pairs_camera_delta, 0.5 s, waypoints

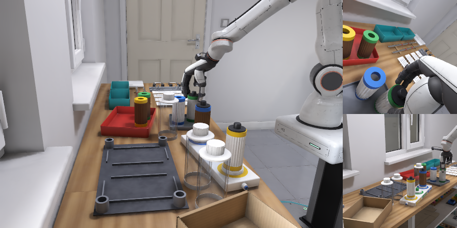R 104 -83 1321, -3 94 33, -58 -28 76, 65, tips 21 23 177, 34 110 178, 9 110 178, -14 57 93, -30 56 84. Base. Camera 484, 3 -94 -33

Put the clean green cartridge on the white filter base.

position x=+0 y=+2 z=+1 rotation rx=+0.0 ry=+0.0 rz=+0.1 grip=-19 thumb thumb_x=+0 thumb_y=+11 thumb_z=+0 index index_x=+0 index_y=-11 index_z=+0 middle middle_x=+0 middle_y=-12 middle_z=+0 ring ring_x=+0 ring_y=+0 ring_z=+0 little little_x=+0 little_y=+0 little_z=+0 | base forward=+0 left=+0 turn_left=+0.0
